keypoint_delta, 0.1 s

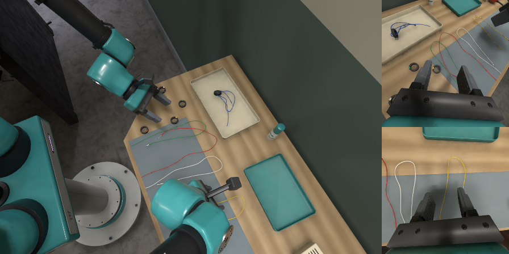R 49 604 24, 42 90 8, 52 -18 -83, 50. L -100 593 296, 75 56 -34, -41 0 -91, 56. Camera 686, -1 93 37, 100 1 0

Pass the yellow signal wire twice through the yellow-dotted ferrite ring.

R508493468470511489463518483 L523502509481502485497501478
